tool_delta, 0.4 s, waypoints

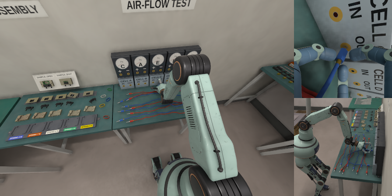R 121 645 633, -7 35 94, 66 -69 30, 24, tips 0 -20 132, 17 10 133, -18 10 133. Base. Head -10 54. Camera 693, 0 81 59, 100 0 0

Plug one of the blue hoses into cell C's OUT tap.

R498499498498501498499t500501500i501501500m501500500 E499499
